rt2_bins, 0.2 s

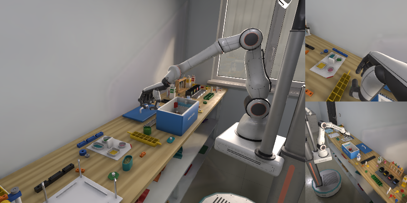R 582 322 201, -5 27 -96, 96 28 3, 10, tips 25 44 155, 25 89 157, 9 62 105, -14 56 92, -31 57 83. Base. Camera -205 1085 666, 66 -67 -35, -71 -70 2

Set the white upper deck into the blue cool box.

0 136 154 128 120 126 129 236 128 128 128 128 128 128 128 128 128 128 128 129 129 127 129 128 128 128
